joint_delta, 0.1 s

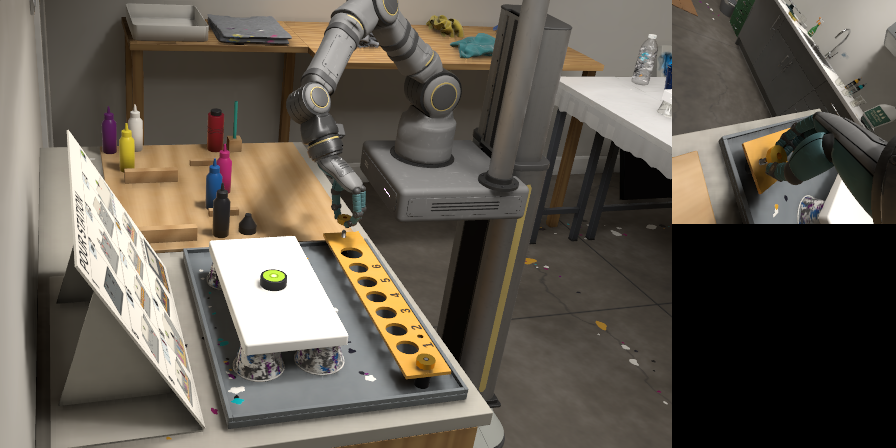R joints -7 39 40 92 17 52 -91, 349 356 86, 0 0 -100, -50 87 1, 20, tips 12 23 105, 18 56 105, 3 55 105. Torso joints 554. Base. Camera 772 1614 741, -27 -85 -45, -96 26 10

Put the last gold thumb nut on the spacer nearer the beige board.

R501510498508498486492485t502514495i499490497m501495498
